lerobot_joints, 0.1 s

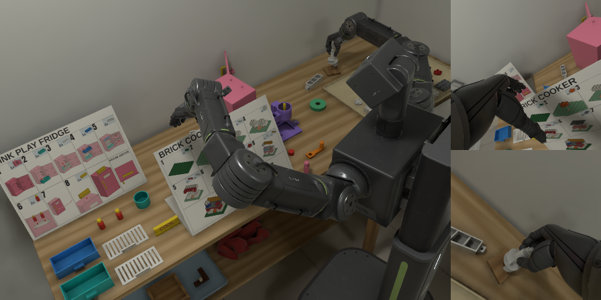R joints 72 68 -67 55 81 -54 0, 580 -599 96, 0 0 -100, 97 -25 0, 11, tips 13 29 104, 20 53 105, 5 52 105, -8 35 50, -18 34 45. L joints -17 133 34 107 108 -59 43, 507 260 340, 0 0 -100, -100 0 0, 81, tips 13 10 103, 18 -89 104, 3 -90 105, -11 -90 102, -24 -88 86. Torso joints 605. Base. Camera -266 830 1178, 53 -47 -70, -73 -67 -10
{"right_j1.pos": 72.2, "right_j2.pos": 68.0, "right_j3.pos": -67.1, "right_j4.pos": 54.9, "right_j5.pos": 80.7, "right_j6.pos": -54.4, "right_j7.pos": 0.3, "right_grip.pos": 14, "right_thumb_x.pos": 12.7, "right_thumb_y.pos": 28.8, "right_thumb_z.pos": 104.4, "right_index_x.pos": 20.0, "right_index_y.pos": 53.3, "right_index_z.pos": 105.3, "right_middle_x.pos": 5.4, "right_middle_y.pos": 51.8, "right_middle_z.pos": 105.2, "right_ring_x.pos": -8.0, "right_ring_y.pos": 34.6, "right_ring_z.pos": 50.0, "right_little_x.pos": -18.0, "right_little_y.pos": 34.2, "right_little_z.pos": 45.1, "left_j1.pos": -16.7, "left_j2.pos": 133.0, "left_j3.pos": 34.1, "left_j4.pos": 106.6, "left_j5.pos": 108.1, "left_j6.pos": -58.5, "left_j7.pos": 42.5, "left_grip.pos": 100, "left_thumb_x.pos": 12.6, "left_thumb_y.pos": 10.3, "left_thumb_z.pos": 103.3, "left_index_x.pos": 17.8, "left_index_y.pos": -89.0, "left_index_z.pos": 104.3, "left_middle_x.pos": 3.4, "left_middle_y.pos": -89.5, "left_middle_z.pos": 105.2, "left_ring_x.pos": -10.6, "left_ring_y.pos": -90.1, "left_ring_z.pos": 102.1, "left_little_x.pos": -23.7, "left_little_y.pos": -87.9, "left_little_z.pos": 85.7, "t1.pos": 604.5, "forward.pos": 0.0, "left.pos": 0.0, "turn_left.pos": 0.0}

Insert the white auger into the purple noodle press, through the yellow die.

{"right_j1.pos": 72.7, "right_j2.pos": 68.9, "right_j3.pos": -66.8, "right_j4.pos": 57.2, "right_j5.pos": 80.9, "right_j6.pos": -55.7, "right_j7.pos": 0.1, "right_grip.pos": 0, "right_thumb_x.pos": 13.6, "right_thumb_y.pos": 34.2, "right_thumb_z.pos": 103.3, "right_index_x.pos": 19.9, "right_index_y.pos": 50.8, "right_index_z.pos": 104.5, "right_middle_x.pos": 5.3, "right_middle_y.pos": 48.5, "right_middle_z.pos": 103.7, "right_ring_x.pos": -8.0, "right_ring_y.pos": 34.7, "right_ring_z.pos": 49.8, "right_little_x.pos": -17.7, "right_little_y.pos": 34.0, "right_little_z.pos": 45.4, "left_j1.pos": -16.7, "left_j2.pos": 132.9, "left_j3.pos": 34.1, "left_j4.pos": 106.7, "left_j5.pos": 108.0, "left_j6.pos": -58.5, "left_j7.pos": 42.5, "left_grip.pos": 100, "left_thumb_x.pos": 12.6, "left_thumb_y.pos": 10.3, "left_thumb_z.pos": 103.3, "left_index_x.pos": 17.8, "left_index_y.pos": -89.0, "left_index_z.pos": 104.3, "left_middle_x.pos": 3.4, "left_middle_y.pos": -89.5, "left_middle_z.pos": 105.2, "left_ring_x.pos": -10.6, "left_ring_y.pos": -90.1, "left_ring_z.pos": 102.1, "left_little_x.pos": -23.7, "left_little_y.pos": -87.9, "left_little_z.pos": 85.7, "t1.pos": 604.6, "forward.pos": 0.0, "left.pos": 0.0, "turn_left.pos": 0.0}
